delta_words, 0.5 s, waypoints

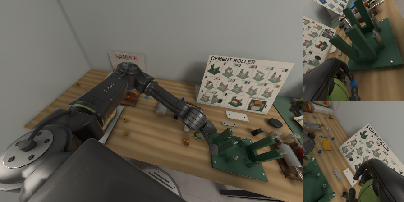R 471 282 162, 0 100 -1, -21 1 98, 10, tips 17 29 106, 17 65 108, 7 44 74, -10 40 66, -21 39 60. L 246 496 196, 0 100 0, -96 0 -27, 6, tips 18 -31 107, 18 -61 108, 7 -44 65, -10 -41 57, -21 -40 53. Base. Head 29 49. Camera 534, 0 75 66, 100 0 0

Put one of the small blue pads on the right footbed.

R right 0 tipaway 0 open 1t500500500i500500500m500500500r500500500l500500500 L up 26 tipaway 0 close 6t500496498i501505497m500499498r499497498l500499499 B500500500 E500500
